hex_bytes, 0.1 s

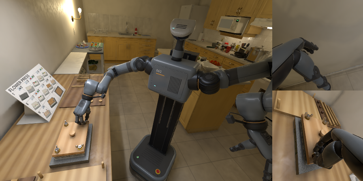R -268 592 560, 0 100 -1, -42 -1 -91, 13, tips 13 32 123, 25 59 124, 6 64 125, -14 42 57. L 444 433 250, 0 100 1, -42 -1 91, 96, tips 17 13 122, 29 -106 123, 6 -107 125, -18 -107 121. Camera 1548, 4 53 85, 100 -8 0

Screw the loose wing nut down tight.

800800800800800800A9580D7BA80880E8658008008527FB7FF7F3826800800800800800800000800800800800800800800800800800800800
